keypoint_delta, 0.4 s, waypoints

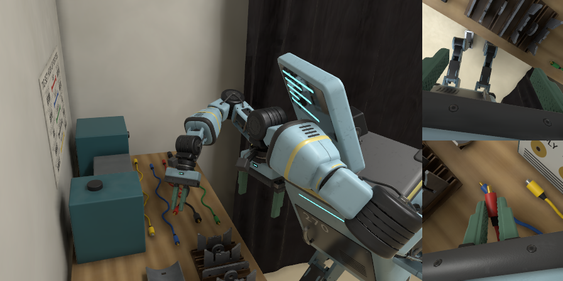R -82 655 930, -13 80 -59, -97 1 24, 14. L 139 483 727, 0 100 0, -59 0 81, 110. Base. Camera 1615, 2 41 91, 100 -4 0

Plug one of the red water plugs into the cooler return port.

R502494490421500526457500535 L500500500 B500500500
